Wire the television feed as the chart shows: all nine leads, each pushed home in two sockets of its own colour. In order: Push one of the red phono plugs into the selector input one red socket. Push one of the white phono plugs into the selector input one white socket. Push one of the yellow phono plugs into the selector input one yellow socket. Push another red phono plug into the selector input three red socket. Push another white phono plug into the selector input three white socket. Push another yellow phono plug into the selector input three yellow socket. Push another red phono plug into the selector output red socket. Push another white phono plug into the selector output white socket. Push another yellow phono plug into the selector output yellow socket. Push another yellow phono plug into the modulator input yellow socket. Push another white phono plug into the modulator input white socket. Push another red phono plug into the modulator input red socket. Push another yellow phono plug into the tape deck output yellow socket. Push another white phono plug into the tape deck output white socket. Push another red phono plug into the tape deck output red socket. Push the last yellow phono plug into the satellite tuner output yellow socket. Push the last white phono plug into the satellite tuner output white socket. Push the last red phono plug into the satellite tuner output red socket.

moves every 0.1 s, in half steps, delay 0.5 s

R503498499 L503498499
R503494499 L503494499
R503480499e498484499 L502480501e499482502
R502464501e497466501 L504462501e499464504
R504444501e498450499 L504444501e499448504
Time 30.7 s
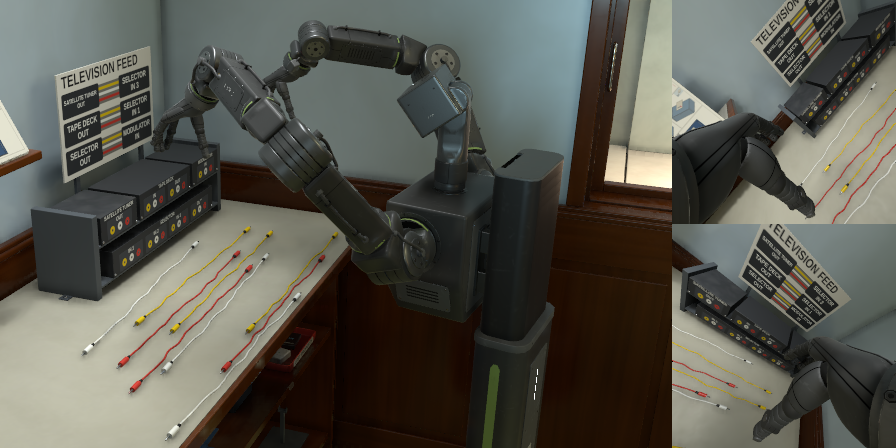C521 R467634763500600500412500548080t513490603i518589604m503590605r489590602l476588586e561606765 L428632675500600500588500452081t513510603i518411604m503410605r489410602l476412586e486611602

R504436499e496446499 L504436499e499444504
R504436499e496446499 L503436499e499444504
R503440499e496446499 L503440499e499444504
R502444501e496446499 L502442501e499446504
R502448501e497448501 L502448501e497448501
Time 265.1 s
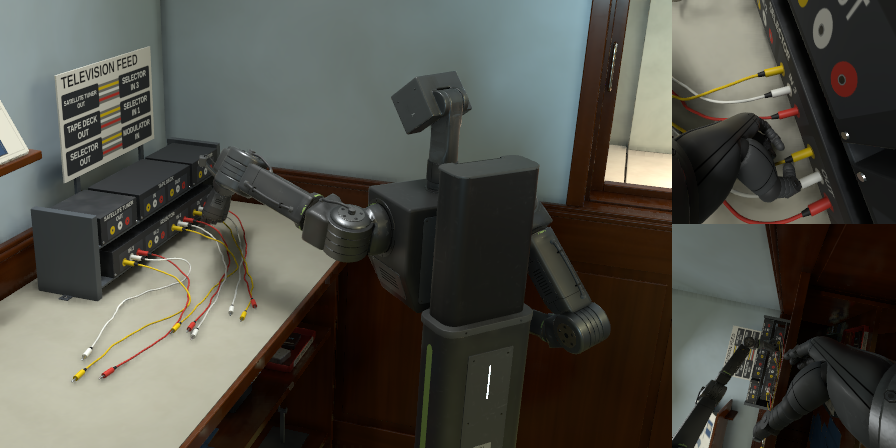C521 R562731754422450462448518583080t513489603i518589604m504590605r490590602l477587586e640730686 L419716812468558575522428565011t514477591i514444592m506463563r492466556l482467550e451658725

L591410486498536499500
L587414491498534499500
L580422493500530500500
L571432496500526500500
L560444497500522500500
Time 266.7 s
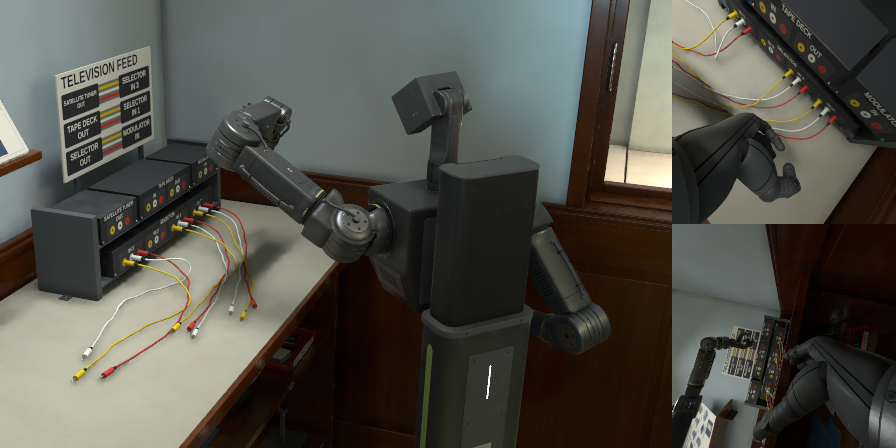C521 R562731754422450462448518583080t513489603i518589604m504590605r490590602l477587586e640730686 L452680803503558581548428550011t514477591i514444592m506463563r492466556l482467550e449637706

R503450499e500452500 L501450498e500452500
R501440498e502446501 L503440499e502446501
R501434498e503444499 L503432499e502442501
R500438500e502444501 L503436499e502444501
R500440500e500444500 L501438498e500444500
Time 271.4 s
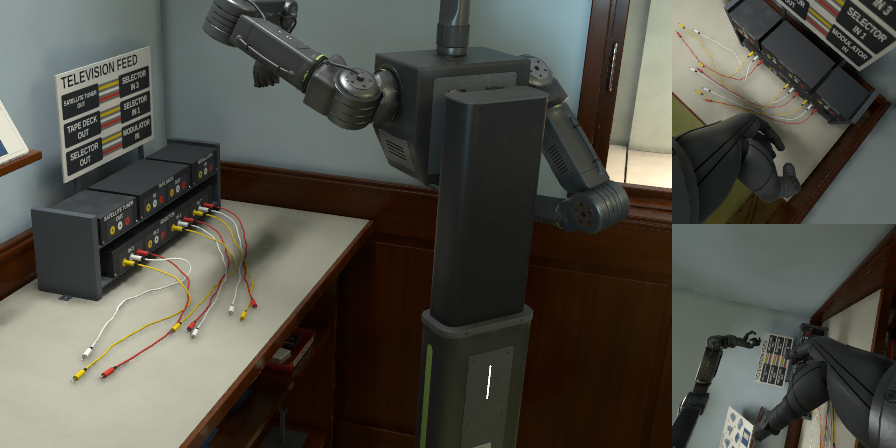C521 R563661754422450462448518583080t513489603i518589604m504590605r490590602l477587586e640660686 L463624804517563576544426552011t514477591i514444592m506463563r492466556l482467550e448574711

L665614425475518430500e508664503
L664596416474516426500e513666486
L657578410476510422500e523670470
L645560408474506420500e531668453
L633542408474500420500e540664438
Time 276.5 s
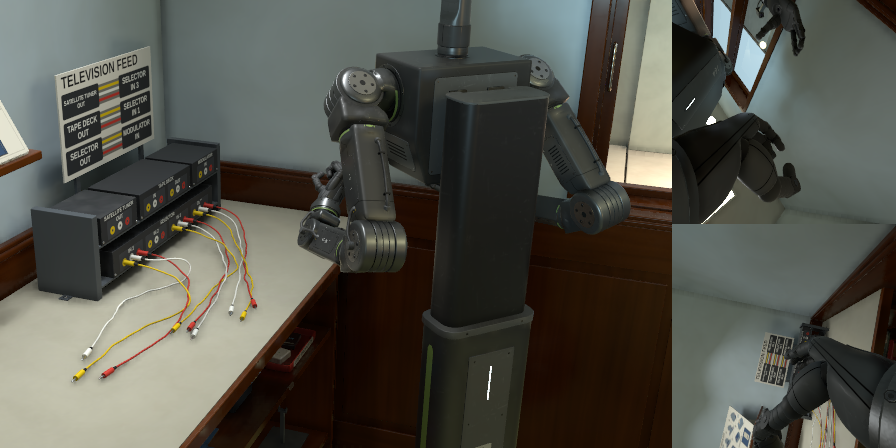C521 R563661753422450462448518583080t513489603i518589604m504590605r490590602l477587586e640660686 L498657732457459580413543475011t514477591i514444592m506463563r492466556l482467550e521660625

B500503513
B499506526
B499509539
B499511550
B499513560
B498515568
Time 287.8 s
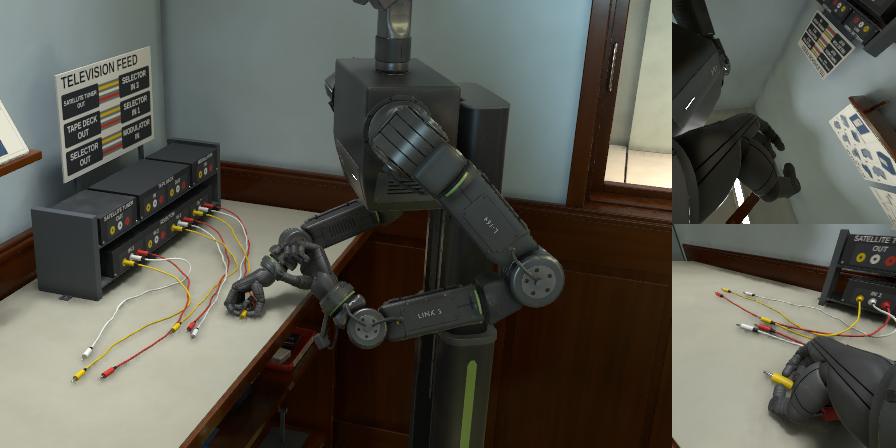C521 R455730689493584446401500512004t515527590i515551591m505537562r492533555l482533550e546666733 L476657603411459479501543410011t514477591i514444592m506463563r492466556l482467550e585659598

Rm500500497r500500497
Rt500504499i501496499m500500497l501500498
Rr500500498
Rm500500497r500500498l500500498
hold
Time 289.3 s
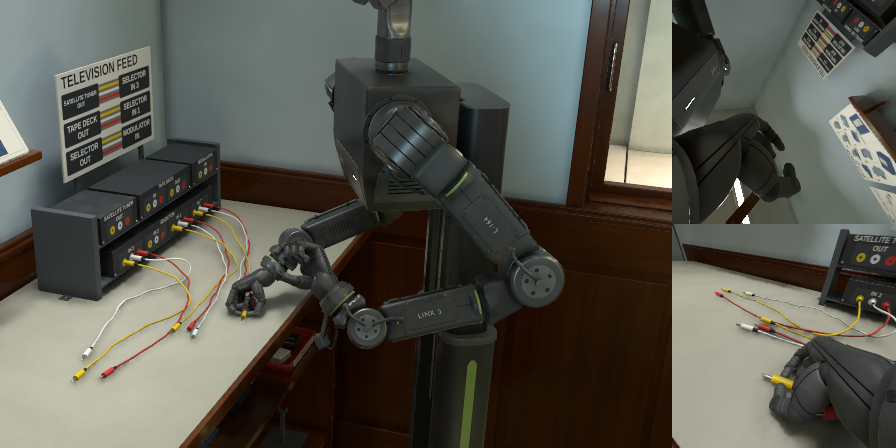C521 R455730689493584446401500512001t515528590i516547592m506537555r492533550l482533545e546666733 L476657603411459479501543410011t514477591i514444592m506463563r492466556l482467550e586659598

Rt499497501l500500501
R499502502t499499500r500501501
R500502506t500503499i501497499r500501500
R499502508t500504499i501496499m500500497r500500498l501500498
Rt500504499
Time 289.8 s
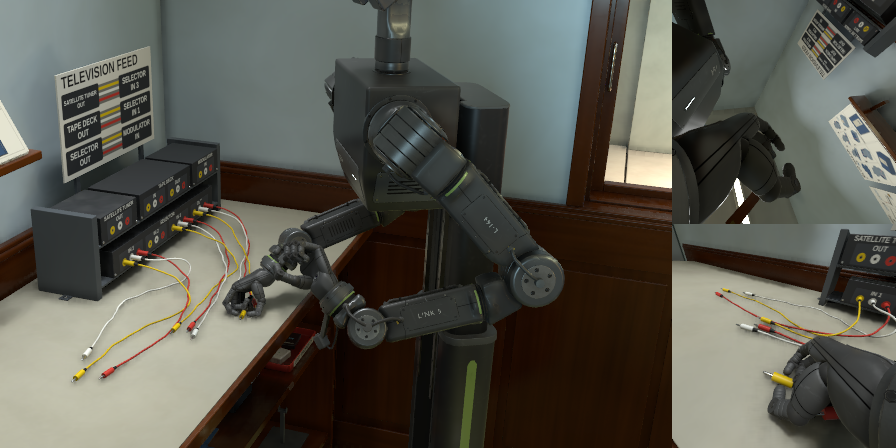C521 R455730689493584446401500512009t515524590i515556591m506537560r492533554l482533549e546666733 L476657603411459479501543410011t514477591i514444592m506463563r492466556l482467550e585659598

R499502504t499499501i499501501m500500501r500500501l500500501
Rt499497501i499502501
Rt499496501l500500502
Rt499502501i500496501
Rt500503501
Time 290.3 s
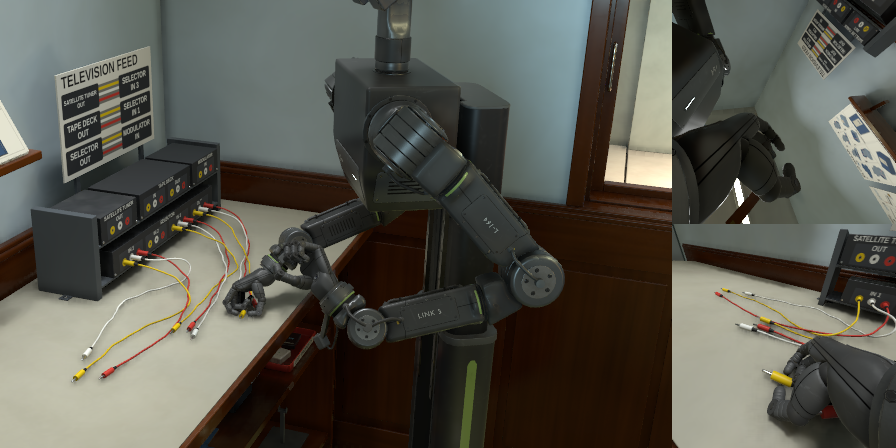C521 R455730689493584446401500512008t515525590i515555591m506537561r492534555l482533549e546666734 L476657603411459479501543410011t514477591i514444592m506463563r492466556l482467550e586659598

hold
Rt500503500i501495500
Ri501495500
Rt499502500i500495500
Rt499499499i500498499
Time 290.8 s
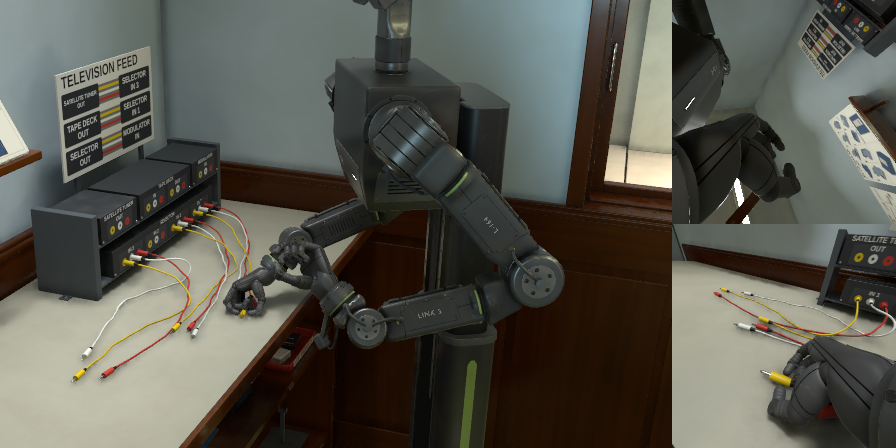C521 R455730690493584446401500512008t515524590i515554591m506536562r492534555l482533550e546666735 L476657603411459479501543410011t514477591i514444592m506463563r492466556l482467550e586659598

Rt500503498i501496498m500500499r500500498l500500499
Rt500504498i501495497m500500497l500500498
Rr500500497
Rm500500497l501500498
Rm500500497r500500498l501500498
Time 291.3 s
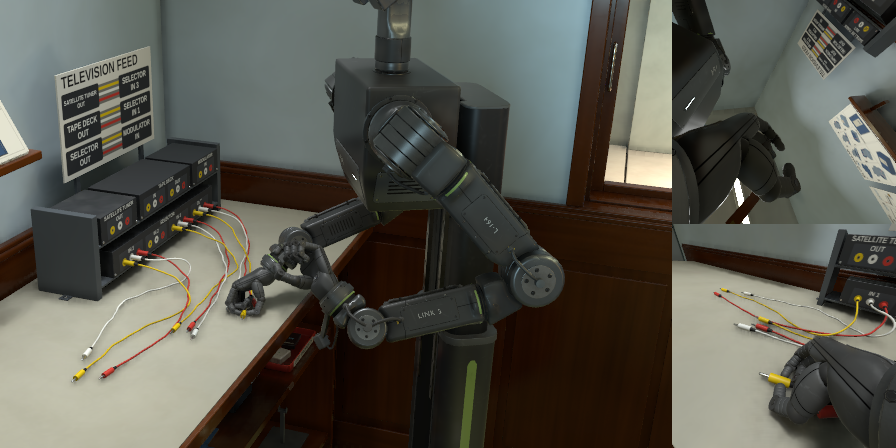C521 R455730690493584446401500512002t515527591i516548592m506537562r492534556l482533550e546666735 L476657603411459479501543410011t514477591i514444592m506463563r492466556l482467550e585659598

hold
Rm500500497r500500498l500500498
hold
R501494498m500500498r500500498l500500498
R500486500
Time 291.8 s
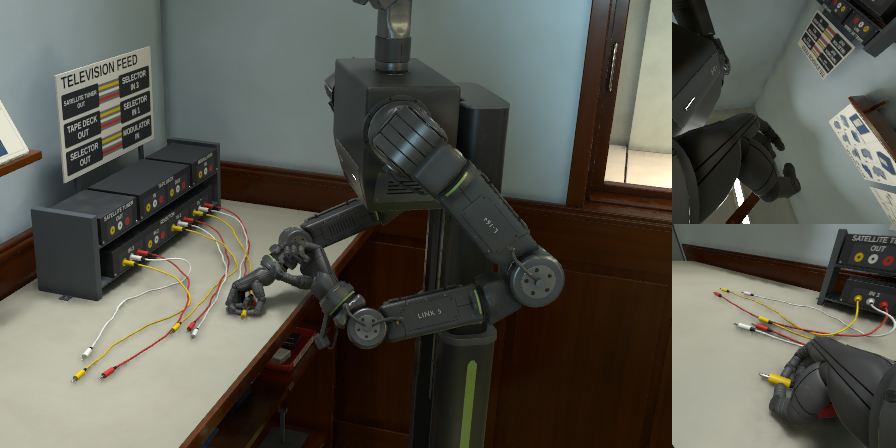C521 R455730690493584446401500512001t515527590i516547591m506537559r492534553l482533548e546666735 L476657603411459479501543410011t514477591i514444592m506463563r492466556l482467550e586659598

R500480500i501497499m500501499r499501498l500501499
R502474501t500502499i500498499m500501500r499501499
R509464499m500500501r499501500
R519450500501504498500i500497499m500500502r500501501l500500501
R542440506501512498500
R564434517501522498500e591446469
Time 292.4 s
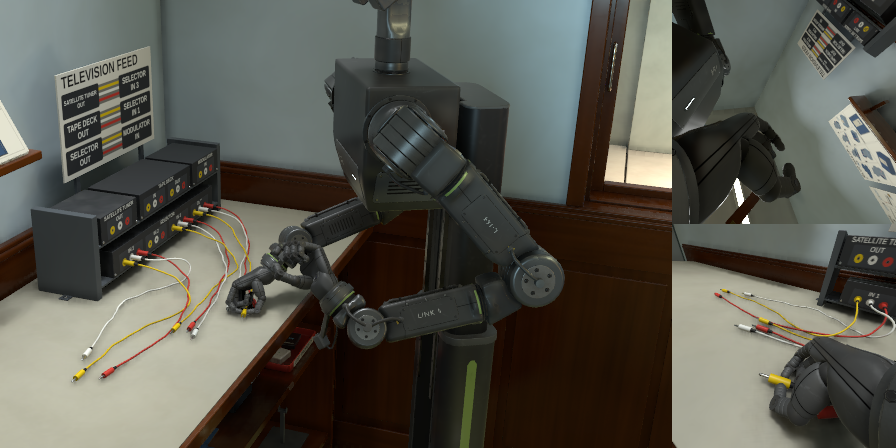C521 R455729690493584446401500512001t515527590i516547591m506537555r492534550l482533545e546666735 L476657603411459479501543410011t514477591i514444592m506463563r492466556l482467550e586659598

R571432541501532496500e596428480
R559428564499540496500t501503499e587422487
R522424584499544496500t501504499i501496498e562442485
R486424597500546494500t501505499e534474482
R459426602500548494500t500505498i501495497m500500499r500500499l500500499e505504480
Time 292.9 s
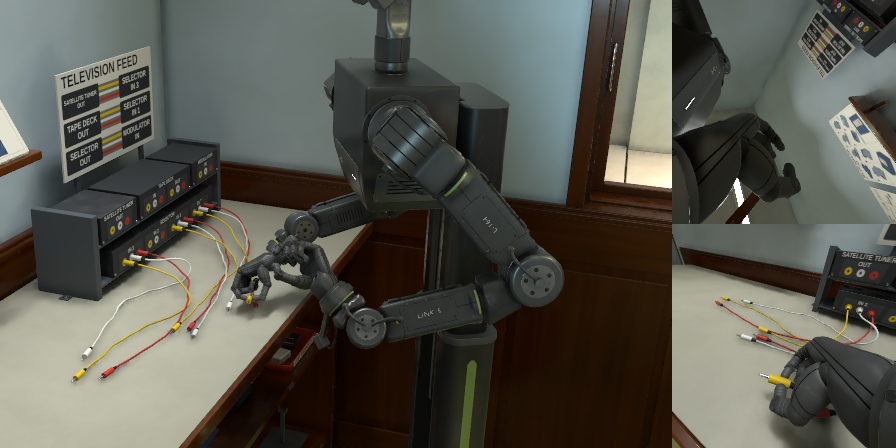C521 R459720691492584447401501516002t515527590i515547592m506537556r492535550l482534545e552663733 L476657604411459479501543410011t514477591i514444592m506463563r492466556l482467550e585659598

R445432606500548494500i501495498l500501499
R443438612499548496500m500500498r500500498
R448446617499548496500
R453454626499548496500
R456460629499548496500
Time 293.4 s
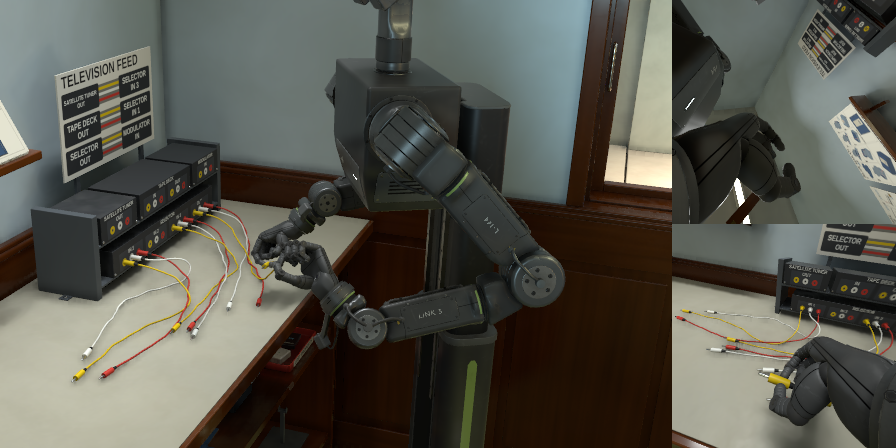C521 R466705705480585450410504543002t515527591i516547592m506537556r492535550l482534545e567650729 L476657603411459479501543410011t514477591i514444592m506463563r492466556l482467550e585659598

R460466632499548496500e450526536
R463470633499550496500e447522543
R467474635499550496500e445516549
R468478637499548496500e445510551
R470480638497548495500e441508550
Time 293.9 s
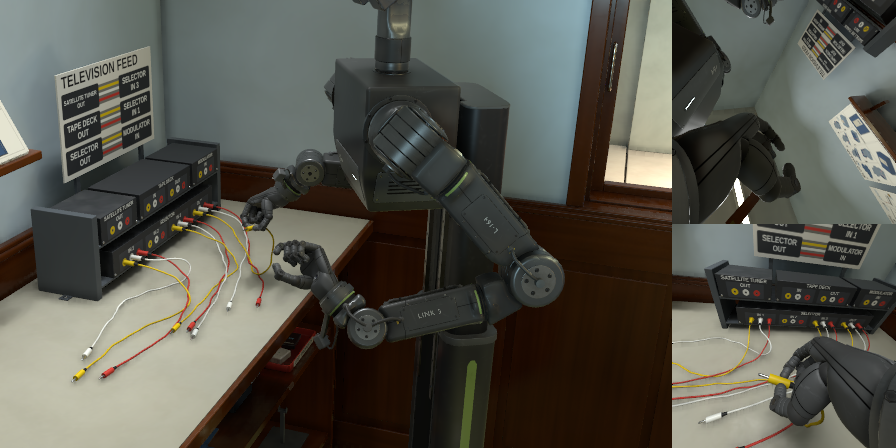C521 R455693729468585458429508570001t515528590i516546592m506537554r492535548l482535544e562656729 L476657603411459479501543410011t514477591i514444592m506463563r492466556l482467550e586659598

R472482638497548495500e436510546
R473482637497548497500e434508545
R472484638497550497500e437490561
R472484638497550497500e441470575
R470486638497550497500e444446591
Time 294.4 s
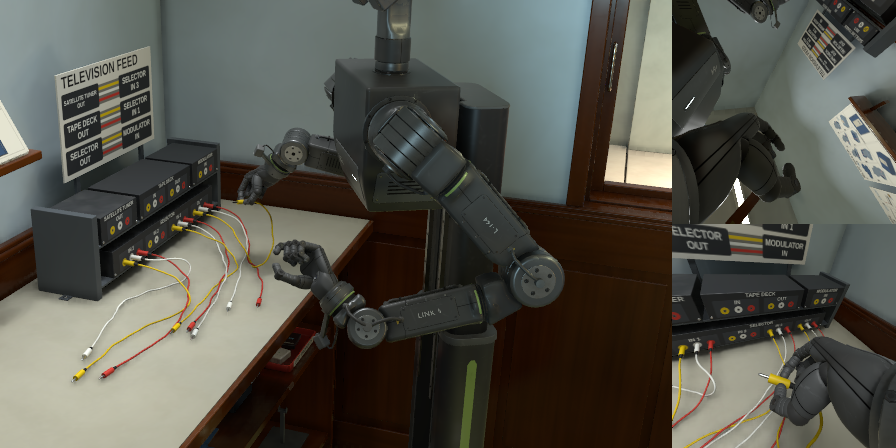C521 R449688757459586469456511589001t515528590i516546592m506537554r492535548l482535544e552660738 L476657604411459479501543410011t514477591i514444592m506463563r492466556l482467550e586659598

R468488637499548497500e439442587
R465490636499548497500e431440580
R459494634499548497500e419444570
R451498625496548499500e405456557
R440512602496544499500t501505498i500495497r500501500l500500499e395470541
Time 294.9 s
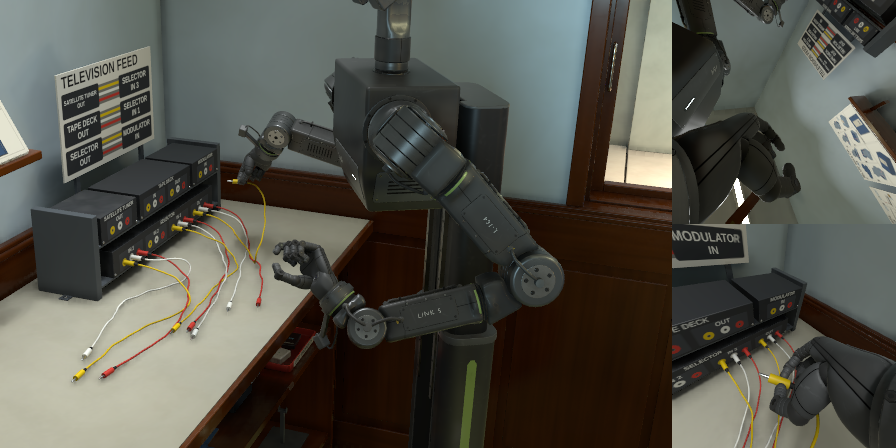C521 R443685786453586481488516598001t515528590i516546592m506537554r492535548l482535544e540659750 L476657604411459479501543410011t514477591i514444592m506463563r492466556l482467550e585659598

R433528574498538499500
R438538547500528500500
R451544528502518501500
R468542514
R481534506
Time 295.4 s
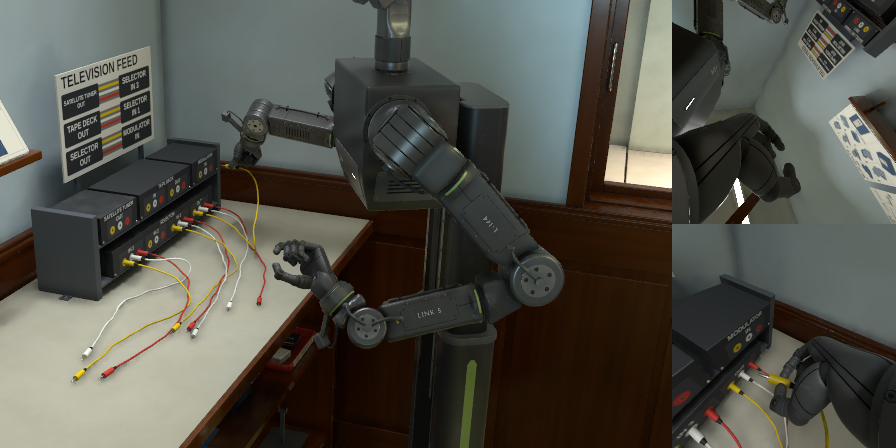C521 R436685813451587494521519596001t515528590i516546592m506537554r492535548l482535544e526648766 L476657604411459479501543410011t514477591i514444592m506463563r492466556l482467550e585659598

R489522502
R496510501500502500500
Rt501503499i501497498l501500501
Rm500500501r500499501
Rm500500502r500499502l501499502
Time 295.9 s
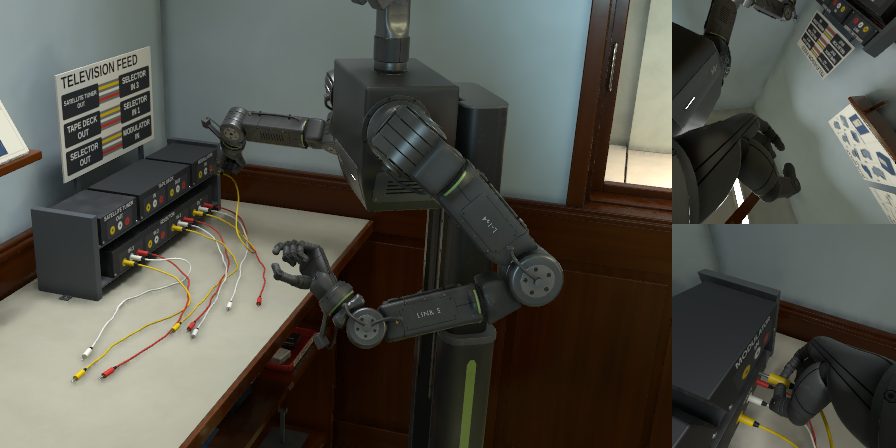C521 R425693822450587500536520591001t515527590i515546592m506537554r492536548l481535544e508646768 L476657604411459479501543410011t514477591i514444592m506463563r492466556l482467550e586659598

Rt500503499
hold
hold
R501496496
hold
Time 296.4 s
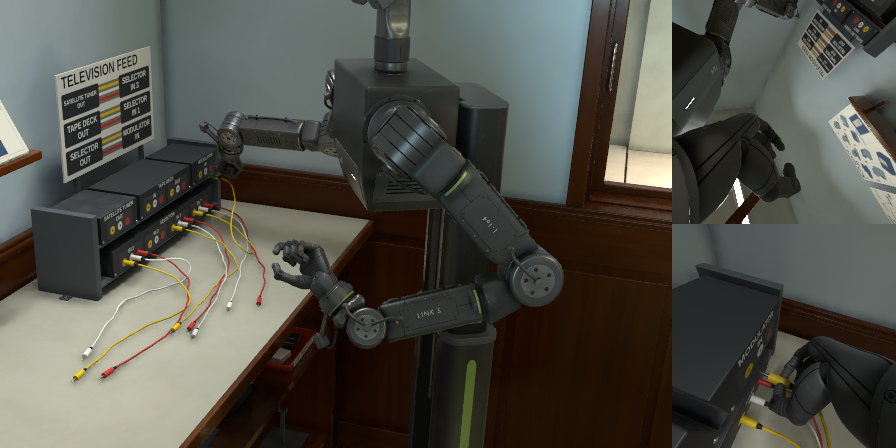C521 R424695823450587501537520591002t516527591i516546592m506537555r492535549l482535544e506647768 L476657604411459479501543410011t514477591i514444592m506463563r492466556l482467550e586659598

hold
hold
R494498498
R488498498
R484498499
R487498500
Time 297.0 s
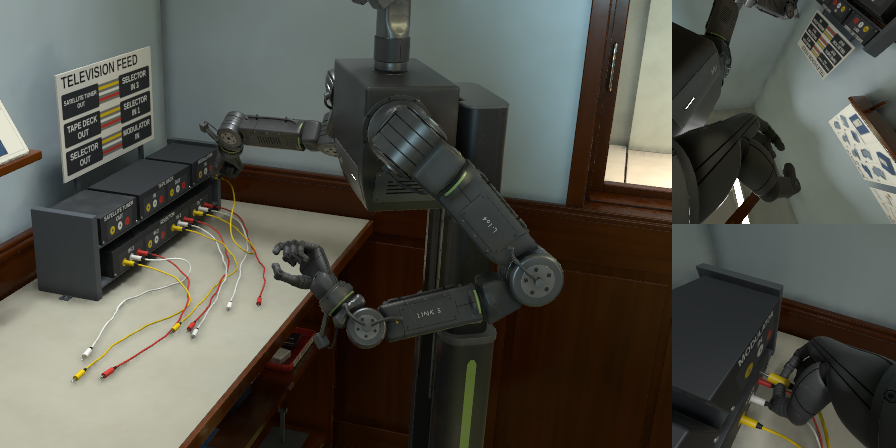C521 R424695822450587501537520591002t516527591i516546592m506537556r492535550l482534546e506647768 L476657604411459479501543410011t514477591i514444592m506463563r492466556l482467550e586659598

R489498501
R491498501
R493498502
R494498500
hold
hold
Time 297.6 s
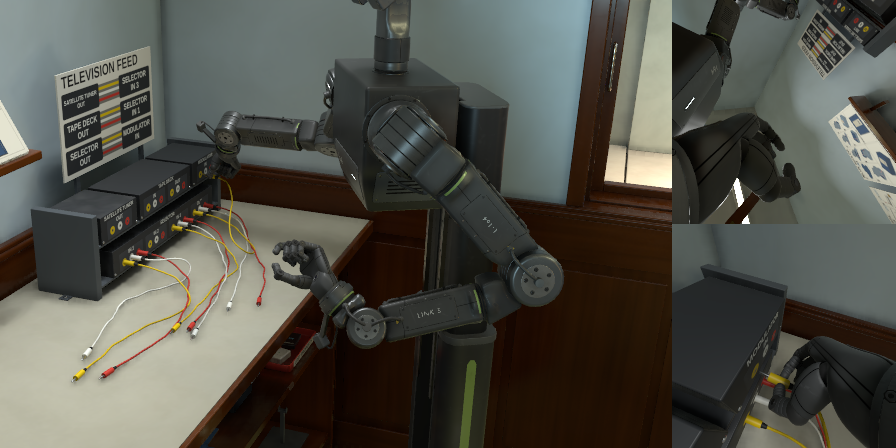C521 R422695823450587501537520591002t516527591i516546592m506537556r492535550l482534546e504647768 L476657604411459479501543410011t514477591i514444592m506463563r492466556l482467550e586659598

R498498499
hold
hold
hold
R500498500501494498500t500506498i500495498
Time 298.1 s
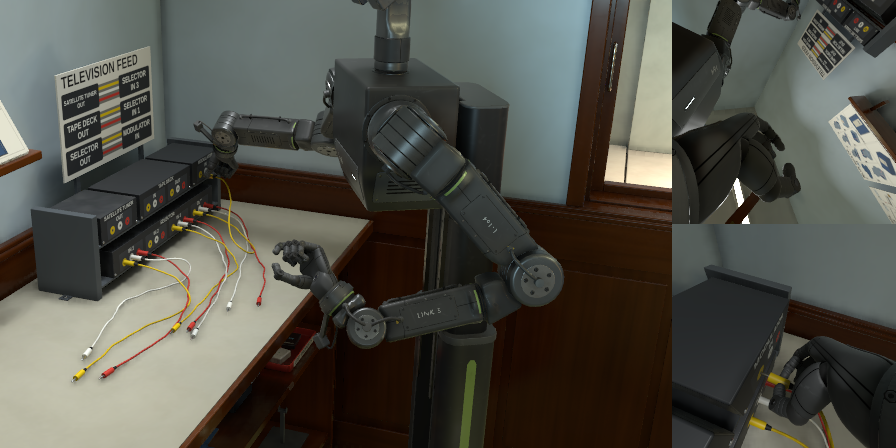C521 R420695823450587501537520591002t516527591i516546592m506537556r492535550l482534546e502647768 L476657604411459479501543410011t514477591i514444592m506463563r492466556l482467550e586659598

R499496502499490496500t501508496i501493496m500500499r500500499l500501499
R499496504t501509496m500500498r500501498
R495496503l500500498
R493498502t501509496i501492496m500500498r500501498l500500498
R491498501t502510495i502490495
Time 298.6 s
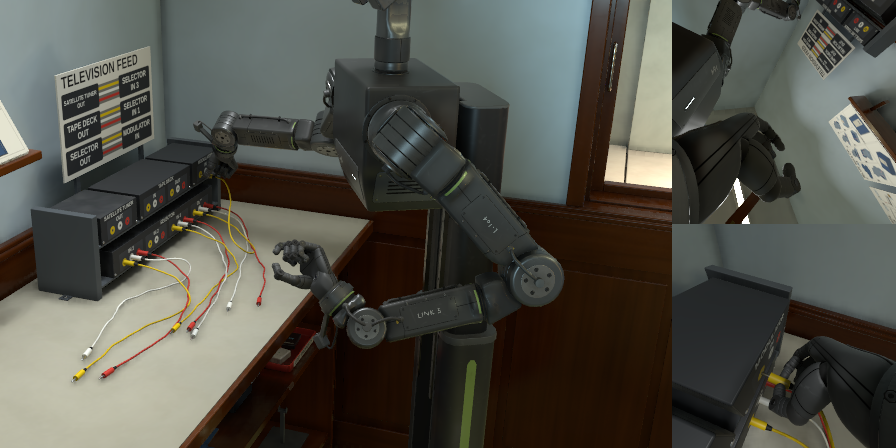C521 R420695823450587501536520591002t515527591i516546591m506537556r492535550l482534546e501647768 L476657604411459479501543410011t514477591i514444592m506463563r492466556l482467550e586659598

R491498501t502512495i502489494l500501499
R491500501t503513494i503488493
R492500499t503515492i503487491m500501499
Rt503516491i503485490
Rr499500499
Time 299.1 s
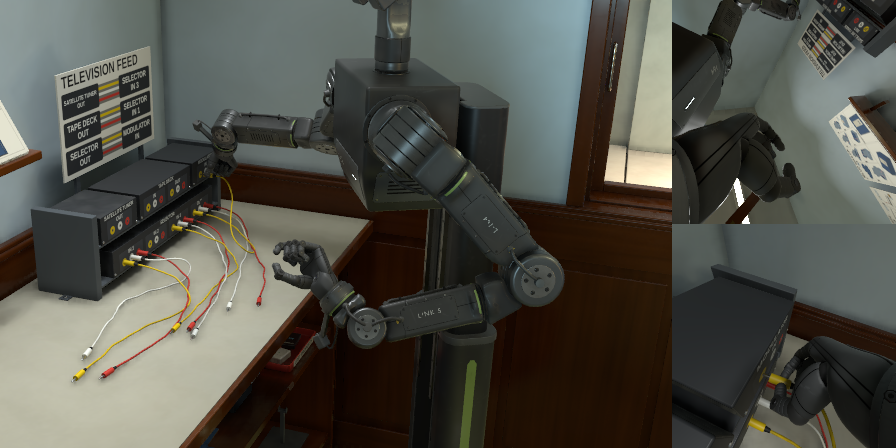C521 R420695824452588498533520592001t515528590i516546591m506537554r492536548l482534543e501646768 L476657604411459479501543410011t514477591i514444592m506463563r492466556l482467550e586659598

hold
hold
R498498499t504520488i504482487
R499498497t503516491i503486490
Rt501506497i501495497
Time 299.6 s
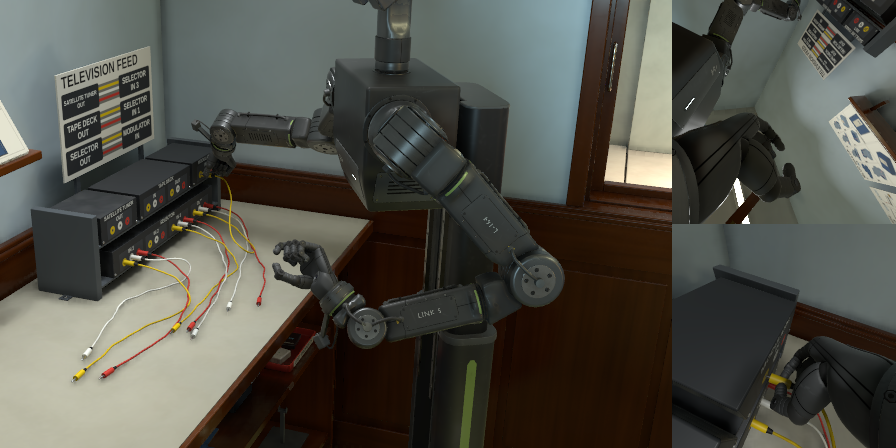C521 R419695824452588499533520592001t515528590i516546591m506538553r492536547l482535543e499645768 L476657604411459479501543410011t514477591i514444592m506463563r492466556l482467550e586659598

Rt500499500i500501500
Rt500498500
Rt500498500i500502500
R501500498t501498500i500502500
Rt500495500i499507500m500499501r500499501l500500501
Rt500495500i499507500m500499504
Rt500497500m500500505r500498505l501498504
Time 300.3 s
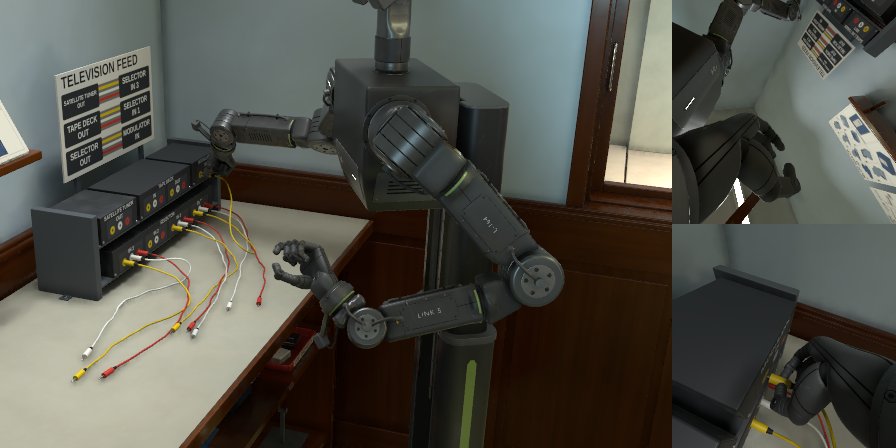C521 R419695824452588499533520592002t514528590i516547592m506538553r491536547l482535543e499645768 L476657604411459479501543410011t514477591i514444592m506463563r492466556l482467550e586659598

Rt500501500m499500505r500499504l501497504
Rm499500505l501498505
R508500494502498507500m500499504r500501503e520500503
R518500491504498512500m500499504r500501503
R525500489507498517500m500500502r500500502l500500501
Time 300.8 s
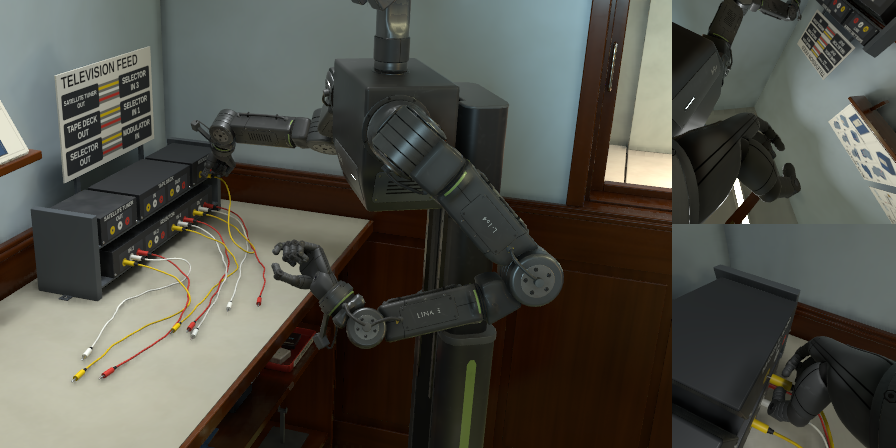C521 R419695824452588499533520592010t514522590i515553592m506537554r491535548l481535543e499645768 L476657604411459479501543410011t514477591i514444592m506463563r492466556l482467550e586659598

R526498492507500517500m500500501r500500502l500500501
R517498493
Rr500500501
R503498497r500499501
hold
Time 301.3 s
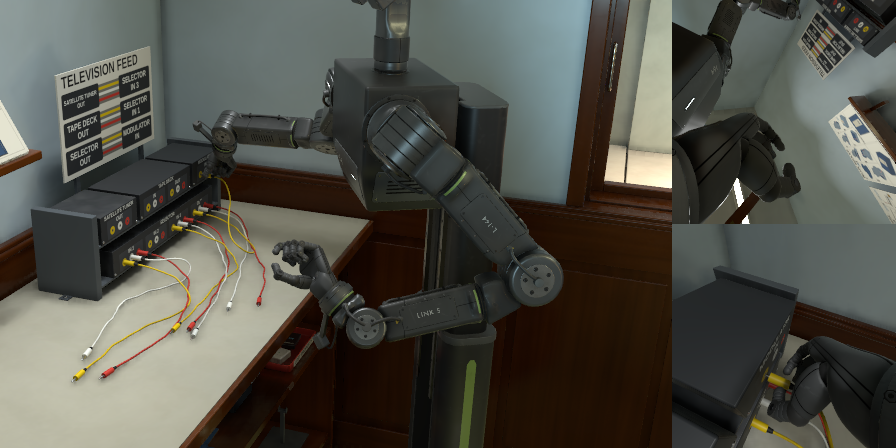C521 R420695824450586499532520593010t514523590i515555592m505537561r491535553l482533549e502646768 L476657604411459479501543410011t514477591i514444592m506463563r492466556l482467550e585659598

hold
Rt500502500i500497500
Rt500505500i500495500
hold
Ri501495500
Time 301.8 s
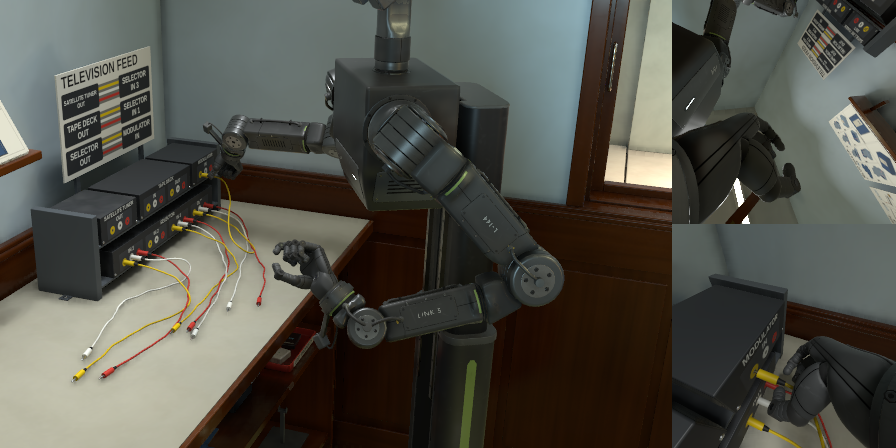C521 R423695823443582502530519593010t514523590i515555592m505537562r491534555l482533550e508648767 L476657604411459479501543410011t514477591i514444592m506463563r492466556l482467550e585659598

Ri501495500
Rt500501500i501495500
Rt500501500i500495500
Rt500503500i500495499
Rt500504500
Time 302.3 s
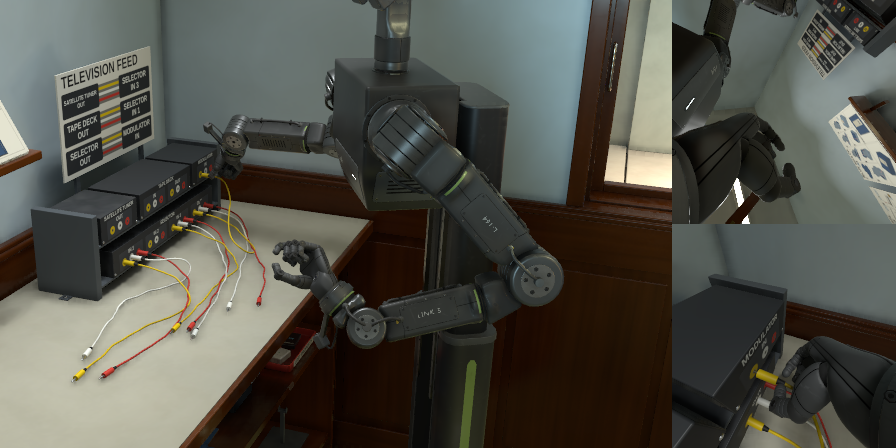C521 R423695823443582501530519593004t514527590i515551592m505537562r491534556l482533550e509648767 L476657604411459479501543410011t514477591i514444592m506463563r492466556l482467550e585659598

Rt501503498i501496498
Rt502512493i503488492m500500498r500500498l500501499
Rt503519487i504482486m500500497l501500498
Rt503521486i505480484r500500497
R494498500t503517490i504484488m500500497l501500498
